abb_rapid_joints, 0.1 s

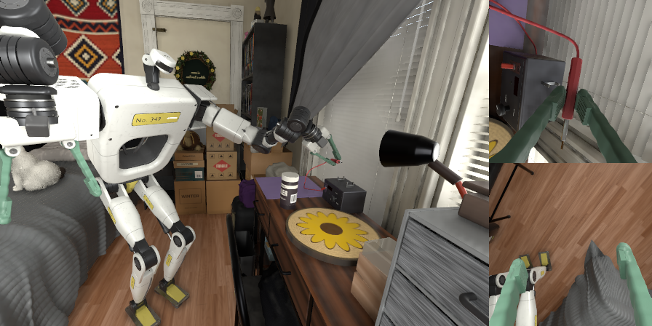R joints 13 135 25 114 -67 35 141, 497 -442 1021, 0 0 -100, 0 -100 0, 124. L joints 96 26 -47 86 15 -112 144, 793 401 983, 43 61 -66, 46 49 75, 14. Torso joints 311. Camera 1019 -537 1225, -57 77 -29, 80 60 3
T_ROB_R: MoveAbsJ [13.4,135.3,25.4,114.4,-66.7,35.2,140.8], vmax, fine, tool0;
T_ROB_R: g_MoveTo 124.0;
T_ROB_L: MoveAbsJ [96.3,25.9,-46.5,85.6,15.3,-112.0,143.9], vmax, fine, tool0;
T_ROB_L: g_MoveTo 14.4;
Set_torso [310.6];

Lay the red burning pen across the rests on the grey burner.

T_ROB_R: MoveAbsJ [13.4,135.3,25.3,114.4,-66.7,35.3,140.7], vmax, fine, tool0;
T_ROB_L: MoveAbsJ [100.3,20.0,-47.1,70.9,13.7,-112.1,143.0], vmax, fine, tool0;
T_ROB_L: g_MoveTo 8.2;
